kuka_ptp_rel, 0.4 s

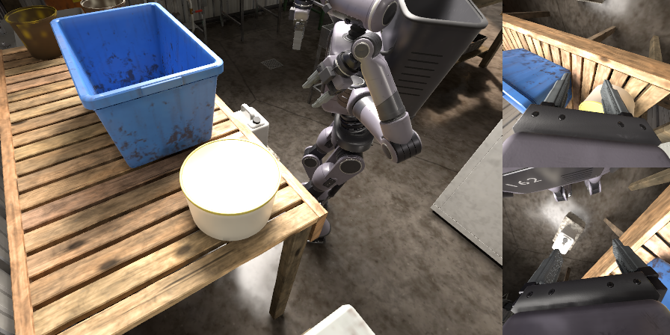R joints 138 1 -86 82 -42 98 -93, 275 48 272, 0 0 -100, 0 100 0, 94. L joints 91 118 -25 125 -48 107 -110, 187 408 268, 52 -15 -84, -56 68 -46, 59. Torso joints 383. Camera 206 1217 774, 14 -67 -73, -97 -23 2

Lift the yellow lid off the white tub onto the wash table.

R: PTP_REL {A1 0.13, A2 -0.03, A3 0.09, A4 -0.31, A5 0.10, A6 0.26, A7 -0.11}
L: PTP_REL {A1 10.34, A2 13.49, A3 -15.98, A4 -1.82, A5 -5.29, A6 -9.42, A7 -7.58}
L: GRIP(50.6)
SET_torso({t1 -1.8})
